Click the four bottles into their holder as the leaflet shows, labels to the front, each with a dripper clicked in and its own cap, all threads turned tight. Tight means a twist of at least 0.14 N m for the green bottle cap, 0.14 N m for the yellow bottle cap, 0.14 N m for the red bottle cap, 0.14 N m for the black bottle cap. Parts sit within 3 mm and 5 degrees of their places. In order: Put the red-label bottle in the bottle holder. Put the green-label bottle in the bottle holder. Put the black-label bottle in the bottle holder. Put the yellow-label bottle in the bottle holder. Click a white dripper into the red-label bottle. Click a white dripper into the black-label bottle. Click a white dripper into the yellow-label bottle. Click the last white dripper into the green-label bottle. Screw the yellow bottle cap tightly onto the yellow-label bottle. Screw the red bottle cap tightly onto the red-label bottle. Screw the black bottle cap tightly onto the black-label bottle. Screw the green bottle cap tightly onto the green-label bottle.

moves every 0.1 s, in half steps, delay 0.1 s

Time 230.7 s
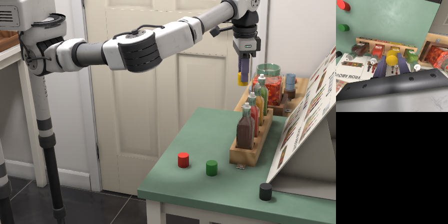C524 R551632595500600501492499600029e479593542

R551504508500476498500
R534524503500478498500
R518528501498486498500
R508522501500492500500
hold
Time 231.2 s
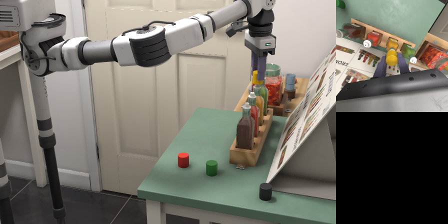C524 R561634597500600501474499597029e485593551

hold
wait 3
R498504500
R498510498498500500500
R498518498
R500526500
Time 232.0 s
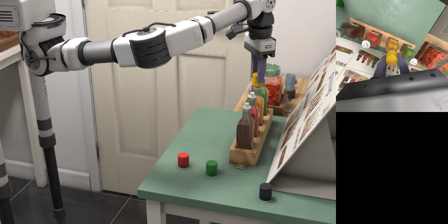C524 R560636597500600501473499596029e485594551

R500526500
R500518500
R500510500
hold
hold
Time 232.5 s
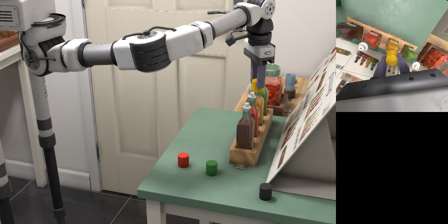C524 R560640597500600501473499596029e485596550

hold
R500508498500544500500
R500508498500590500500
R500508498500614500500
R500508500500616500500
R500506500500614500500
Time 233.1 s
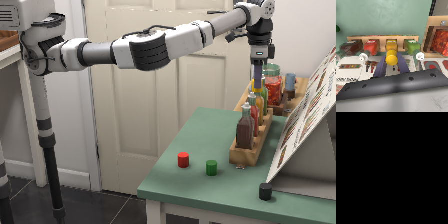C524 R560640597500600500523500597029e485595550

R500506500500614500500
R500506500502616500500
R500506500502616500500
R500506500500614500500
R500506500500614498500
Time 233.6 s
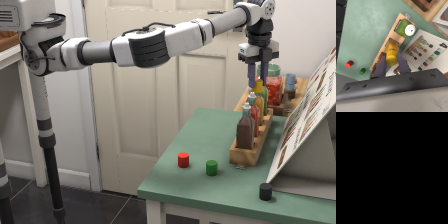C524 R560640597500600500595500532029e485593550

R500506500502616498500
R500506500502616498500
R502506500502616498500
R502506500500614498500
R502506500500614498500
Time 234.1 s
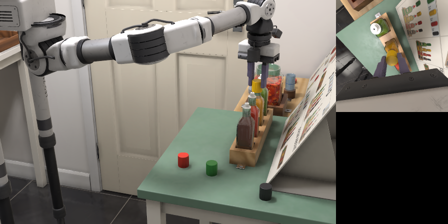C524 R560640597500600500577500437029e484591550

R502506500502616498500
R502506500500616498500
R502506500500616500500
R502504498502614500500
R502504498500614498500
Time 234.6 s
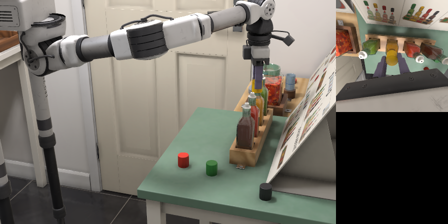C524 R560641597500600500487500401029e484588551

R502504500500616498500
R502504500502616498500
R502504500502616498500
R502504498502616498500e498496498
R502504498502614498500
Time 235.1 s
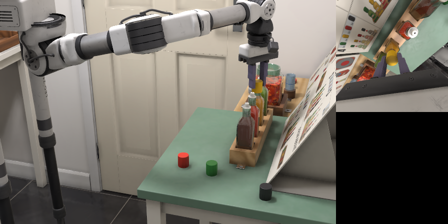C524 R560641597500600500409500459029e483585551

R502504500502614498500
R502504500500616498500
R502504500500608498511
R502504498500570498500
R502504498500530498500
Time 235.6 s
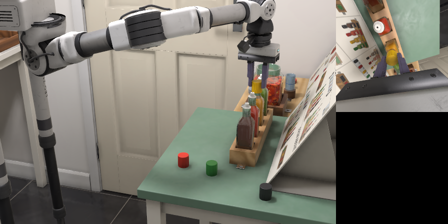C524 R560641597499600500416499554029e483582552

hold
hold
R500500500
R500498500500492498500
R500498500500454500500
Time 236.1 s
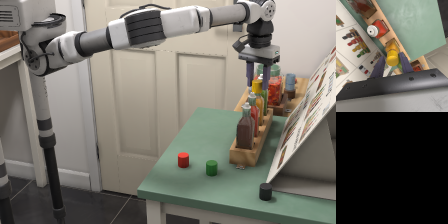C524 R560641597500600500423500564040e482582552

R500500500500410500500
R500500502500388500500
R500502500498384500500
R500502500498382500500
R500500500498382500500
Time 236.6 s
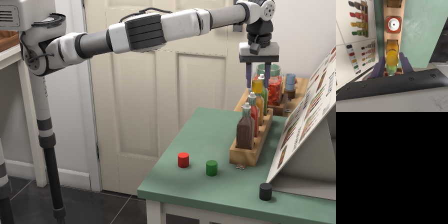C524 R560641597500600500400500497040e483584551

R500500500500384500500
R500500500500384500500
R500500500498382500500
R500500500498382500500
R500502502498384500500
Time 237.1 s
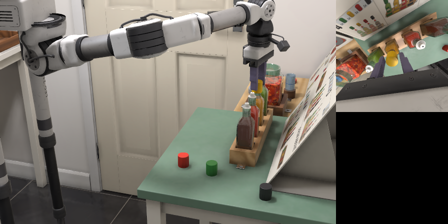C524 R560641597500600500453501412040e483588550

R500502500500384500500
R500500500500382500500
R500500498498382500500
R500500500498382500500
R500500502498384500500
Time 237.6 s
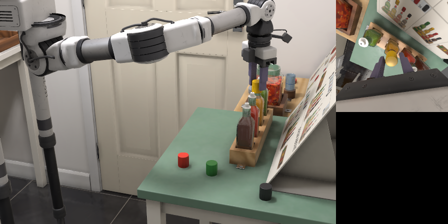C524 R560641597500600500553500415040e484591550

R500500500500384500500
R500500500500382500500
R500500500498382502500
R500500500498390500500
R500500500500430500500
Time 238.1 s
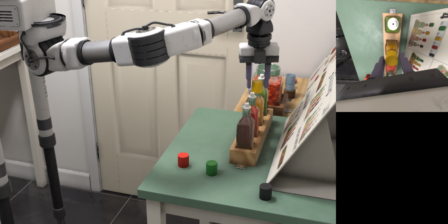C524 R560641597500600500600500503040e484593550

R500500498500472500500
R500500500
R500500502500500500460
hold
R500500500
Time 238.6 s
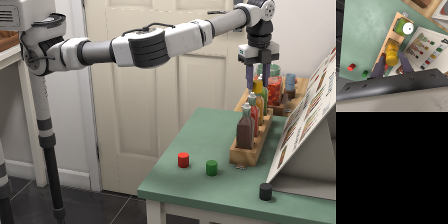C524 R560641597500600500594500534040e484594550

hold
hold
hold
R500500500500508500500
R500500500500548500500
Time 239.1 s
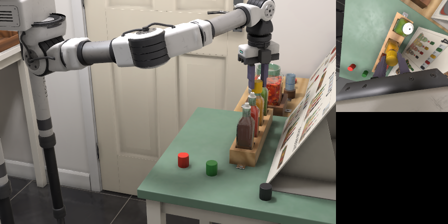C524 R560641597500600501594500533029e484594550

R500500500500590500500
R500500500500612500500
R500500500502616500500
R500500500502616500500
R500500500502618500500e500498500
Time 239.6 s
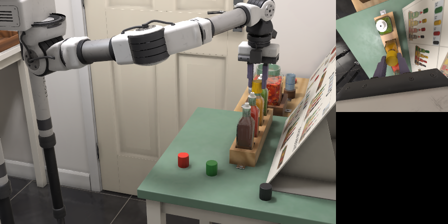C524 R560641597500600500588500453029e484592550

R500500500502618498500
R502500500502618498500
R502500500502616500500
R502500500502616498500
R502500500502618498500
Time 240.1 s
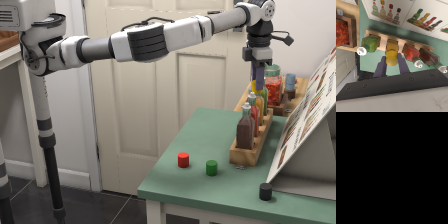C524 R560641597500600500504500400029e484590550

R502500498502618498500
R502500500502618498500
R502500500502618498500
R502500500502616498500
R502500498502616498500
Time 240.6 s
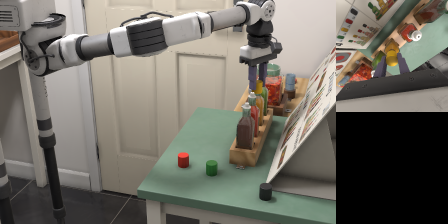C524 R560642597500600500415500447029e483587551

R502500498502618498500
R502500498502618498500
R502500500500618498500
R502500500500610498500
R502500498500570498500
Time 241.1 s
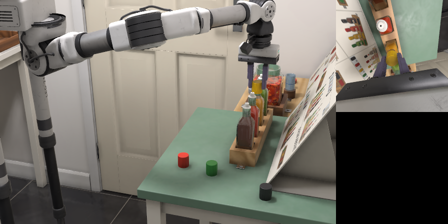C524 R560642597499600500411499547029e483583552

R502500498500528498500
hold
hold
R502500498500500498511
hold
hold
